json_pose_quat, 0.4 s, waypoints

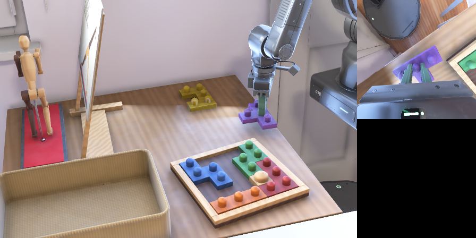R 392 -49 62, 0 0 -100, 62 78 0, 21. Camera 1135 1130 863, -32 -80 -51, -92 39 -5
{"arm": {"position": [0.392, -0.049, 0.062], "rotation": [0.000, -0.330, -0.944, 0.000], "gripper": 0.021}}

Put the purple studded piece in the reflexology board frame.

{"arm": {"position": [0.417, -0.035, 0.094], "rotation": [0.001, -0.234, -0.972, 0.000], "gripper": 0.000}}
